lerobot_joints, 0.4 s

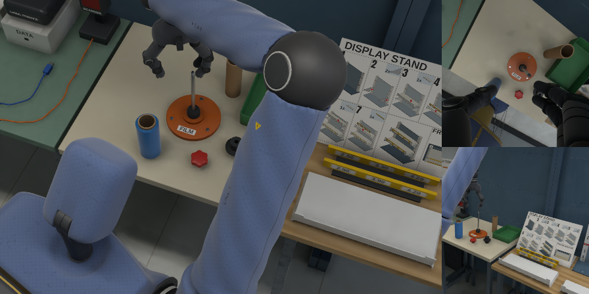R joints 148 0 -115 105 -49 49 -117, 566 207 250, 2 0 -100, 74 -67 1, 70, tips 0 -47 177, 15 45 178, -15 45 178. Torso joints 452. Camera -167 -453 1445, 44 31 -84, 62 -79 2
{"j1.pos": 148.4, "j2.pos": 0.0, "j3.pos": -114.5, "j4.pos": 104.5, "j5.pos": -49.0, "j6.pos": 49.3, "j7.pos": -117.4, "grip.pos": 46, "thumb_x.pos": 0.0, "thumb_y.pos": -47.0, "thumb_z.pos": 176.9, "index_x.pos": 15.2, "index_y.pos": 45.2, "index_z.pos": 177.8, "middle_x.pos": -15.2, "middle_y.pos": 45.3, "middle_z.pos": 178.1, "t1.pos": 451.8}

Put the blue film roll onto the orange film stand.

{"j1.pos": 147.1, "j2.pos": 0.0, "j3.pos": -107.2, "j4.pos": 113.7, "j5.pos": -47.3, "j6.pos": 44.4, "j7.pos": -105.4, "grip.pos": 46, "thumb_x.pos": 0.0, "thumb_y.pos": -47.3, "thumb_z.pos": 176.9, "index_x.pos": 15.2, "index_y.pos": 45.1, "index_z.pos": 177.7, "middle_x.pos": -15.2, "middle_y.pos": 45.9, "middle_z.pos": 178.2, "t1.pos": 451.7}
